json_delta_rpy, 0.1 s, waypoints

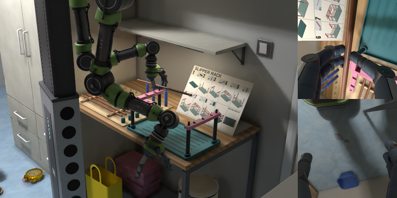R 153 -407 79, 0 0 -100, 100 0 0, 126, tips 0 -75 146, 12 74 147, -12 74 147. L 477 115 225, 53 8 -84, -81 -26 -53, 6, tips 0 12 145, 12 -11 146, -12 -11 146. Base. Camera -502 -1652 1007, 42 82 -39, 89 -45 0

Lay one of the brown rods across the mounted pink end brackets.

{"right": {"position": {"x": 0.0, "y": -0.8, "z": -0.8}, "rotation": {"roll": 0.3, "pitch": -0.3, "yaw": 0.1}, "index": {"index_x": 0.0, "index_y": -0.1, "index_z": 0.0}, "middle": {"middle_x": 0.0, "middle_y": -0.1, "middle_z": 0.0}}, "left": {"position": {"x": 25.2, "y": -136.4, "z": -12.1}, "rotation": {"roll": 3.5, "pitch": 2.9, "yaw": -0.6}, "grip": 0.00, "thumb": {"thumb_x": 0.0, "thumb_y": -12.0, "thumb_z": -5.1}, "index": {"index_x": 0.0, "index_y": 9.9, "index_z": -3.9}, "middle": {"middle_x": 0.0, "middle_y": 8.5, "middle_z": -3.4}}, "base": {"forward": 0.1, "left": -0.2, "turn_left": 0.0}}
